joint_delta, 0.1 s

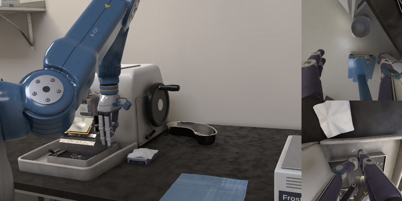R joints 143 36 89 147 50 48, 558 -429 77, 5 2 -100, -64 77 -2, 0, tips 0 19 140, 12 24 158, -12 22 157. L joints 128 0 66 0 -61 90, 659 225 98, 0 0 -100, 0 -100 0, 126, tips 0 75 145, 12 -74 147, -12 -74 147. Torso joints 656. Camera -579 -203 416, 93 -30 -19, -32 -95 -6

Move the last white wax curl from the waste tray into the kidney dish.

R487496488517509445500t500512489i500496500m500493499 L500500499500499500500
